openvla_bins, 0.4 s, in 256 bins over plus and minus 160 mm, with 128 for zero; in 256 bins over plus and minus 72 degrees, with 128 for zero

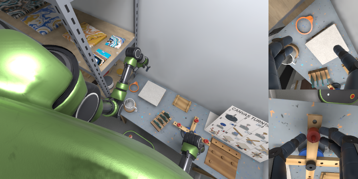R 386 407 785, 0 46 89, -92 -35 18, 27, tips 0 -24 145, 12 20 147, -12 20 147. L 53 -145 877, -4 41 91, 96 -23 14, 84, tips 0 51 145, 12 -50 147, -12 -50 147. Base. Camera 979, 0 -46 -89

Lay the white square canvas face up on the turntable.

126 80 130 128 124 120 149 128 111 129 128 146 128 128 146 128 156 146 192 126 127 122 171 128 128 128 128 128 128 128 128 128 128 128 128
